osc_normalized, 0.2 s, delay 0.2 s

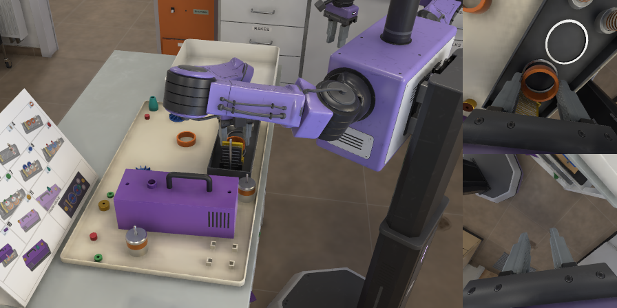R 337 -322 1072, 0 0 -100, 98 -21 0, 33. L 379 151 923, 0 0 -100, -59 -81 0, 57. Base. Camera -274 1042 1742, 47 -63 -62, -79 -61 2

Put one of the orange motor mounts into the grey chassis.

[0.000, 0.000, 0.000, 0.000, 0.000, 0.000, 0.29, 0.002, -0.004, -0.034, 0.000, 0.000, 0.000, -0.10, 0.000, 0.000, 0.000]
